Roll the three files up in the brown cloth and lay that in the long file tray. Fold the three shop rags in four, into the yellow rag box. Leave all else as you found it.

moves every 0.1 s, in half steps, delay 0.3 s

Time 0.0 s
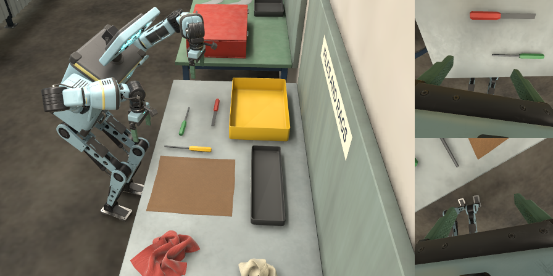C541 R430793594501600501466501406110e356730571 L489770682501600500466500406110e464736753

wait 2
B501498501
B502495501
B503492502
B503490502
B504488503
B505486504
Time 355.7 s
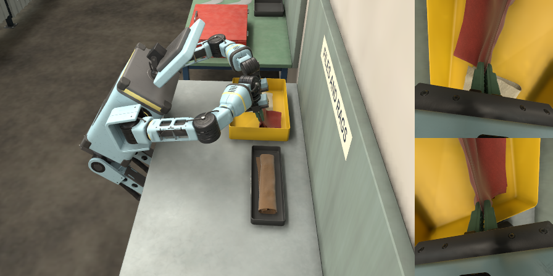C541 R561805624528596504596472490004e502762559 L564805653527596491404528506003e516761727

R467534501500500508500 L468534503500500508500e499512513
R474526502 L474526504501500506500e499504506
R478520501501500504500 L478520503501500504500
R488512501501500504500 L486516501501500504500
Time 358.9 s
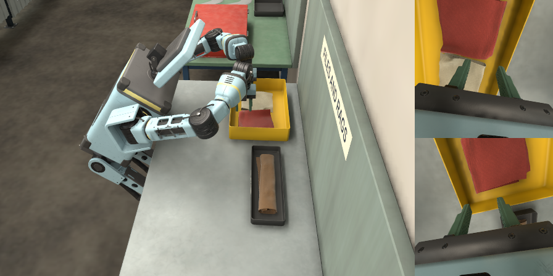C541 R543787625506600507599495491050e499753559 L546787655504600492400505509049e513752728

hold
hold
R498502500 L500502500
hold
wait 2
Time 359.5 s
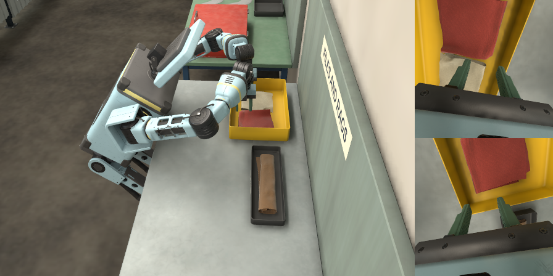C541 R543787625506600507599495491050e499753559 L546787655504600492400505508049e513752728

R497484488498514500500 L498482509502500502500
R495468479496526499500e486470493 L495464515507500503500
R492462475496530499500 L491458516507500503500
R490466472496530499500 L491462514507500503500
R489472470496530499500 L495470513507500505500
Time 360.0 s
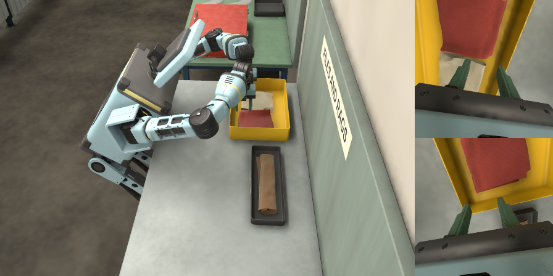C541 R543785623506600505599495484050e498750558 L546785657504600494400504508049e512750728

R489480468496530501500 L493476508505502505500
R486488466500532500500 L493482504498502502500
R484492465502536498497 L494486499492504500497
R483492461502536498500 L494488499490504500497
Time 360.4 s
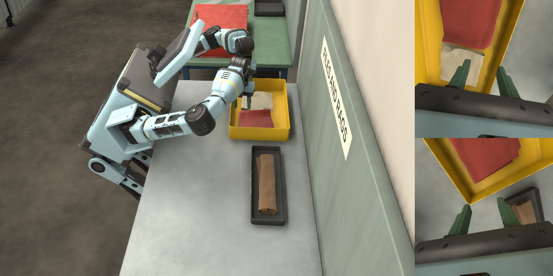C541 R540778617507600500592493462050e495746555 L544777660501600499400501509049e511747726

R483494459502536498500 L493490497488504501500
R482496457502536498500e475490462 L493492497488504501500
R480496455502536498500 L493492497490504500500
R477494452502536498500 L493490497490504500500
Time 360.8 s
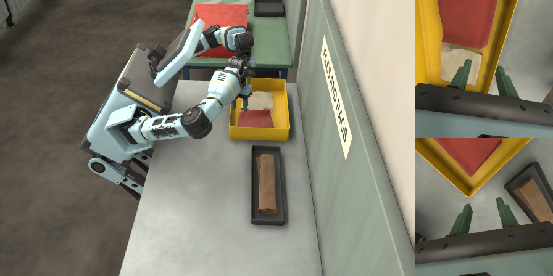C541 R537776609508600499579493439047e490745547 L542774660500600493401501511046e510747729

R476496448502536498500 L493490497488504501497
R476496446502536498500 L493492497487504499497
R474496446502534498497 L493494497487506499500
R471496443502534498500e460498456 L493494497490506500500
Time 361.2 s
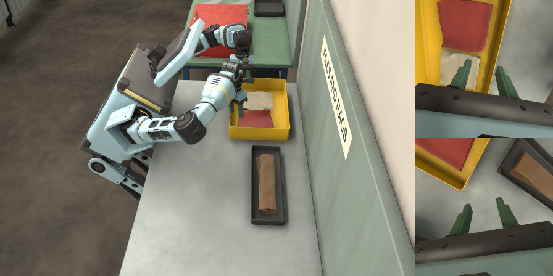C541 R532775598510599498558492419047e484744538 L541772659499599485401502514043e510748733

R470498439502536498500 L493494497490504500500
R470496437502536498500 L493494497488504501500e494502518
R467498436502536500500 L493494497488504501497
R465498434502536500500 L493494497490504500500
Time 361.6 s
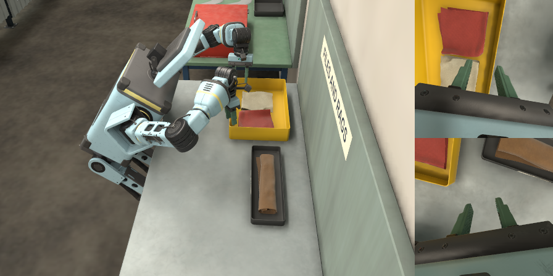C541 R526774586511599496534492406044e475745528 L539770659499597476402504518043e510750736

R464498430502536498497 L493496497490504500500
R464498428502536498500 L493496497488504501500
R463498426502536498500e442516460 L491496498488504501500
R460498423502536498500e438518462 L491498498489504498500
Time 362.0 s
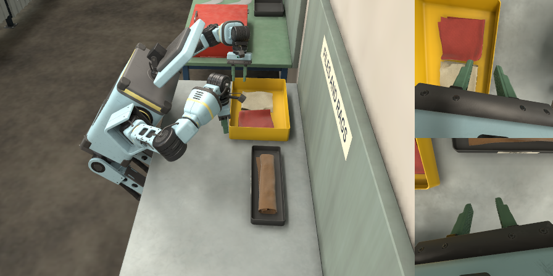C541 R518774571511599495507494400044e465748518 L538769658498595468402505521040e509751739

R461500427502532498500e444522467 L494500499489504498500
R476500454500520500500 L498500498
R493500485 L500498500498502500500
L500500500
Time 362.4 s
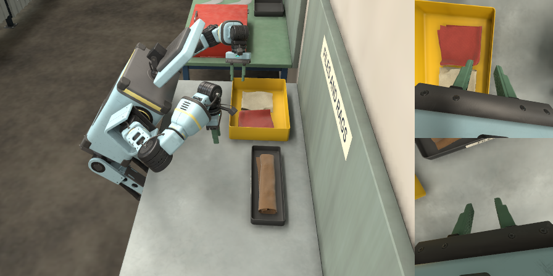C541 R510773555512599493479496402041e451753509 L536769658497592460403507523040e508754743

hold
hold
L500500500
hold
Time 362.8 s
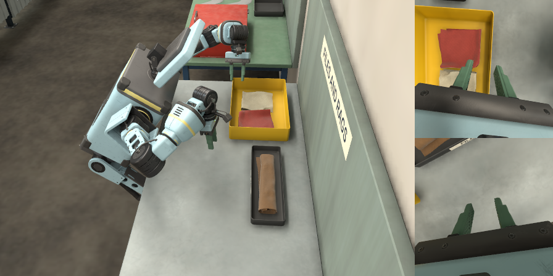C541 R508774551511599492474495404041e450753509 L536768658497591458403508524040e508754743

B499498500
B499495500
B498492500
B497490501
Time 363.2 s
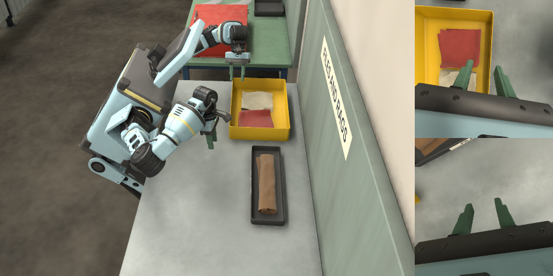C541 R507773551511599492474495404041e450753508 L536768658497591458403508524040e508754743

B497488501
B496486501
B495484500
B495482500
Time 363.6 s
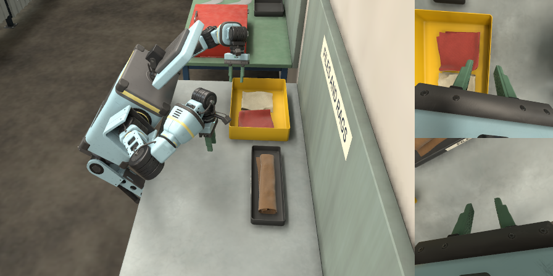C541 R506773547511599492474495403041e449753504 L534768654497591458403508524040e506754739

B494480501
B493478501
B493475501
B493473501
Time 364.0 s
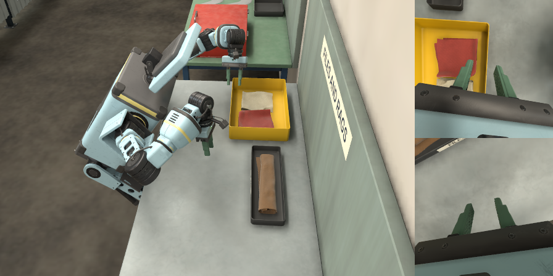C541 R503773539511599492474495403041e446753497 L531768646497591458403508524040e503754731

B492472501
B491471501
B491469502
B491467502
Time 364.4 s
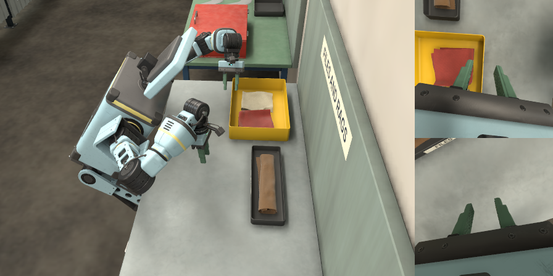C541 R499774528511599492475495403041e442753486 L527768635497591458403508524040e498754721

B491466501
B490465501
B490464502
B489463502
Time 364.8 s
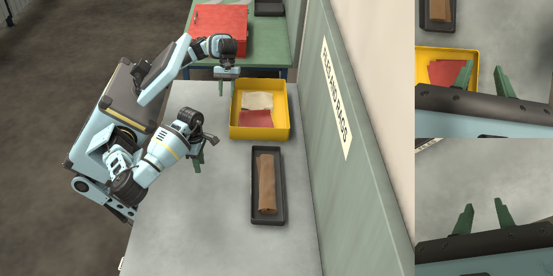C541 R494774515511599492475495403041e437753472 L521768622497591458403508523040e492754707

B489462502
B489461501
B489461501
R500500500 B489461502
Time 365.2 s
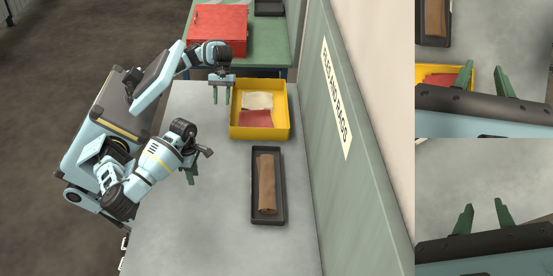C541 R488774500511599492476495403041e432753456 L515768607497591458403508523040e486754692

B489460502
B489460502
B488460502
B488461501
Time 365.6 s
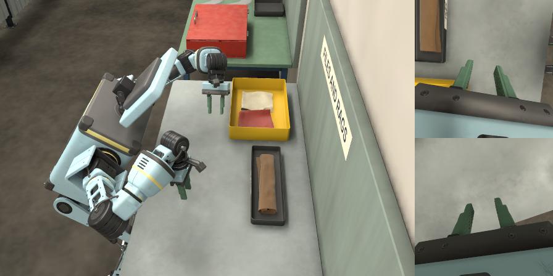C541 R483773483511599492476495403041e426753440 L509768591498591458403508522040e479754675

B489461501
B490462502
B490463502
B489463501
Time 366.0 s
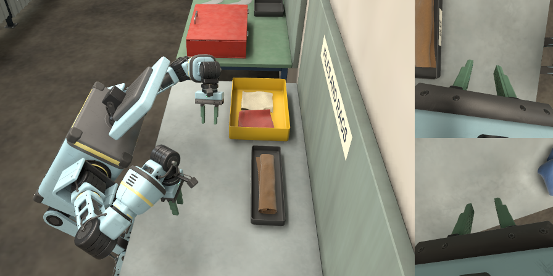C541 R476773466511599492477495403041e420753423 L502768574498591458403508522040e472754658

B489464501
B490465502
B491466502
B491468501
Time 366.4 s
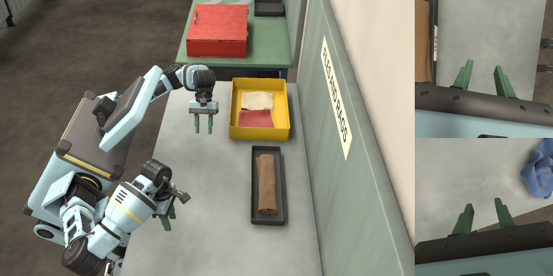C541 R471773451511599492477495403041e415753407 L496768558498591458403508521040e466754643

B491470501
B492471501
B492472501
B492474501
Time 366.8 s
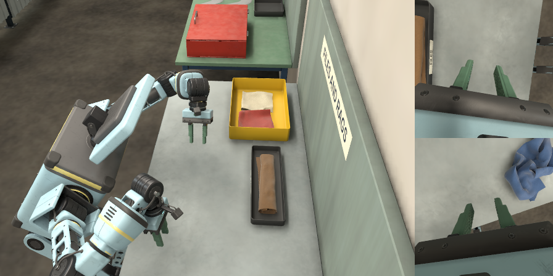C541 R466774437511599493478495403041e411753393 L491768545498591458403508521040e460754629

B493476501
B494478501
B495480501
B495482501
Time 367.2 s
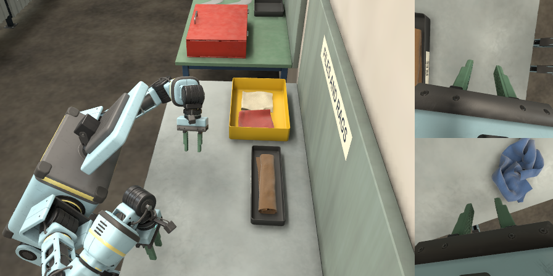C541 R462773426512599493478495403041e407753382 L487768534498591458402508521040e456754618

B495485501
B496487501
B497489500
B498491500
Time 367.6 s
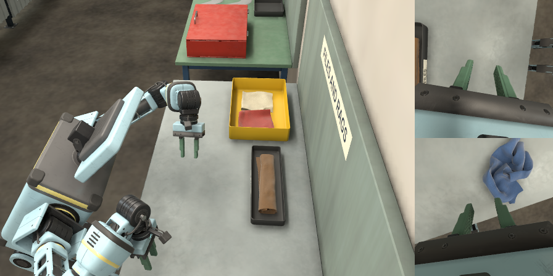C541 R460774418512599493478495403041e405753374 L484768526498591458402508520040e453754611

B498493500
B499496500
hold
hold
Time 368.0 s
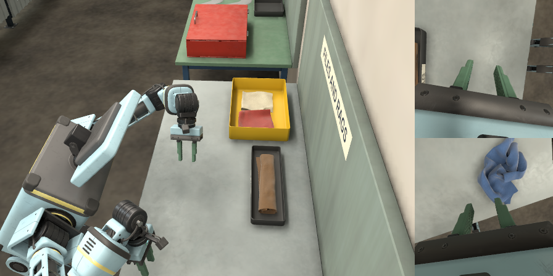C541 R459774414512599493478495403041e403753370 L483768522498591458402508520040e451754607

R494508489500486502500
R485514477500470502497
R481518471500464502500
R484518473500464502500e478534482
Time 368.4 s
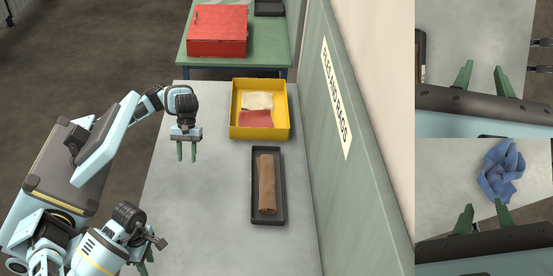C541 R458774414511599493482495402041e402754369 L483768522498591458402508520040e451754606

R484518473501466504500
R484516473501466504500
R484516473500466502500
R482518473500464502500
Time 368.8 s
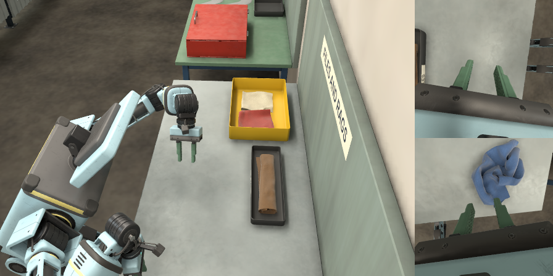C541 R454778407511599497510496401038e397761365 L483768522498591458402508520040e451754606

R482518473501464504500
R484518473501466504500
R484516473500466502500
R482516473498466502497
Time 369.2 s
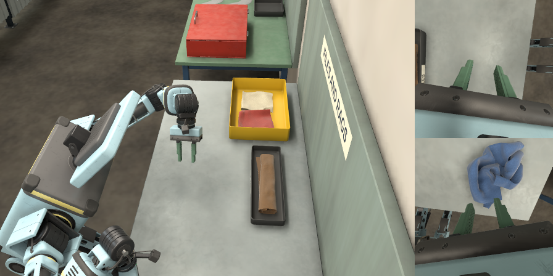C541 R450782401510600500536497407038e390766362 L483768522498591458402508520040e451754606

R482518473498466502500
R484518473500464502500
R484516473501464504500
R481516471501466504500
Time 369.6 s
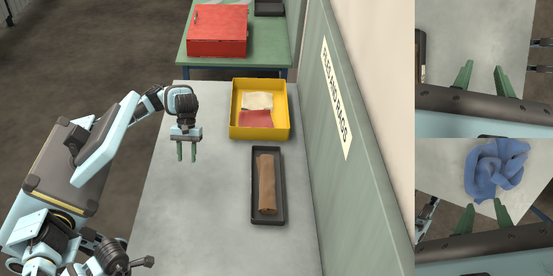C541 R446786395508600503559497419035e384770361 L483768522498591458402508520040e451754606

R482518473500466502500
R484516475500468502500
R491510486500480502500
R497504495
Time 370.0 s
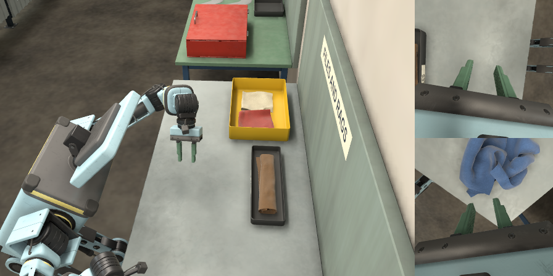C541 R442789389505600505579499438035e379774360 L483768522498591458402508520040e451754606

R500500500
hold
hold
hold
R490508508498512500497
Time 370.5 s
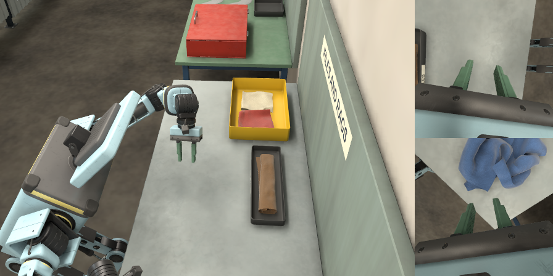C541 R441791387504600506584500445035e377775360 L483768522498591458402508520040e451754606

R481518516498526502495
R480522519498532502500
R482522518498532502500
R483524516497530503500
R483526516498530502496
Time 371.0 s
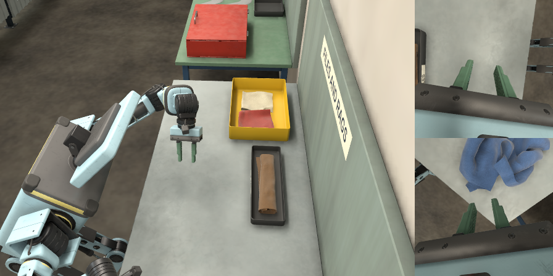C541 R439793390504600504576500435030e375776360 L483768522498591458402508520040e451754606

R485526514498530502500
R488526511499530504500
R492526510499530504500
R494526510498530502497
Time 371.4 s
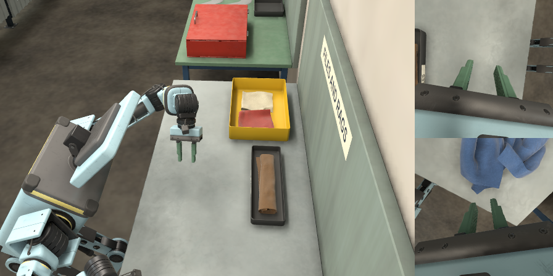C541 R435799393502600502559500419026e372777360 L483768522498591458402508520040e451754606

R495528507498526500500
R497530507500522500500
R499532506500520500500
R499532504500518500497
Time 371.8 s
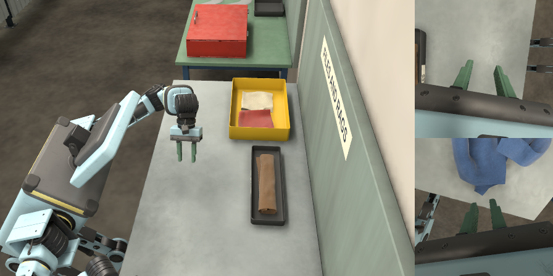C541 R433805395500600500539500408023e371778360 L483768522498591458402508520040e451754606

R499532504500518500500
R498530502500518500500
R500520500500512500500
hold
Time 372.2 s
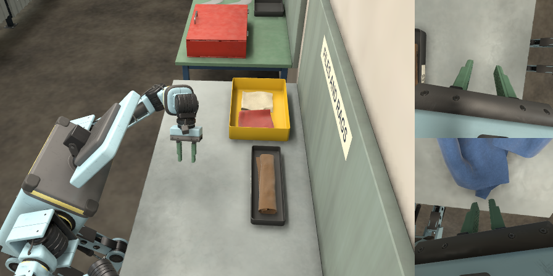C541 R433812397500600500524500403020e369779360 L483768522498591458402508520040e451754606

hold
hold
hold
R502510502500492500500
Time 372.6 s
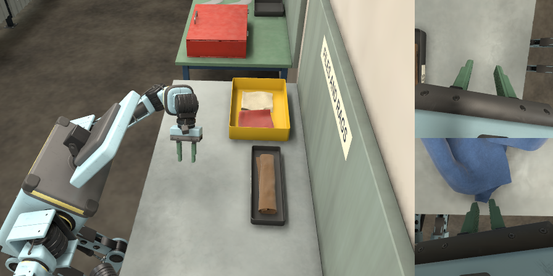C541 R433815397500600500517500401020e368779360 L483768522498591458402508520040e451754606

R502522502500484500500
R502524500500482500500
R502520500500482500500
R502516500
R502512500
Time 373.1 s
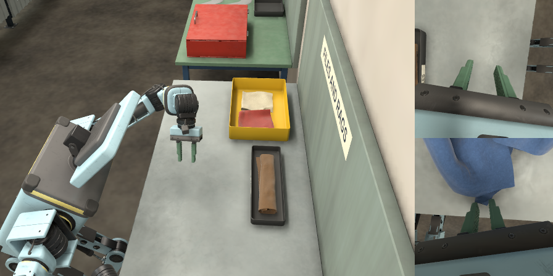C541 R433819397500600500526500403020e368779360 L483768522498591458402508520040e451754606

R500510500500500500500
R500508500
hold
hold
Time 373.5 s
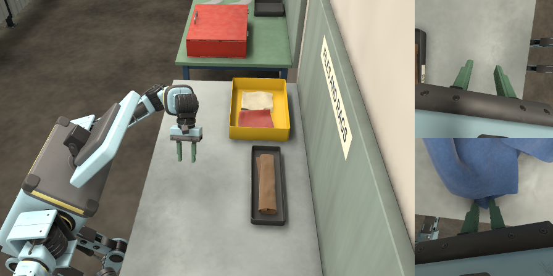C541 R434822397500600500531500405020e367780360 L483768522498591458402508520040e451754606

hold
R500506500500500500495
hold
hold
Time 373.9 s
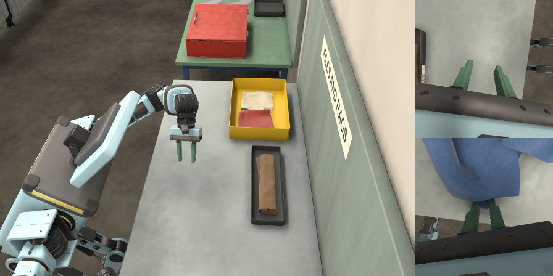C541 R434822397500600499531499405020e367780360 L482768522498591458402508520040e451754606

hold
R498506500502500502495
hold
hold
hold
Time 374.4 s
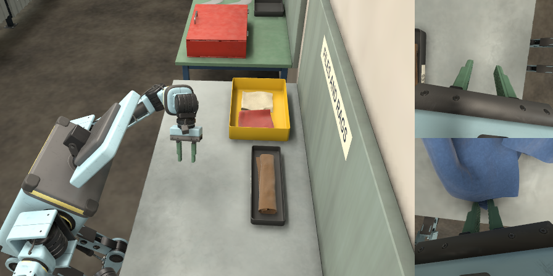C541 R434822397501600499531499405012e367780360 L482768522498591458402508520040e451754606

R500506500500500502497
R500506500500500502497
hold
hold
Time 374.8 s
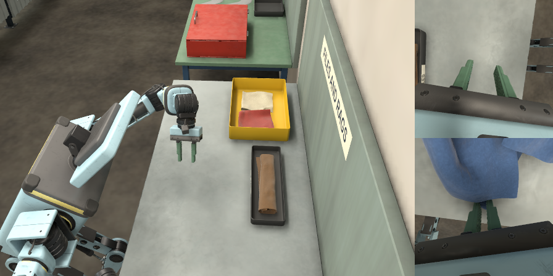C541 R434822397500600500531500405009e367780360 L482768522498591458402508520040e451754606

R500506500500500500497
hold
R500506498500500502505
hold
R500506500500500500495
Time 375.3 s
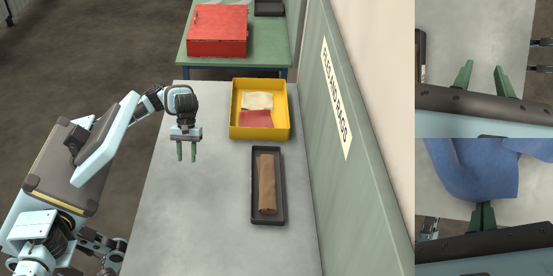C541 R434822397501600500531500405002e367780360 L482768522498591458402508520040e451754606

hold
hold
hold
hold
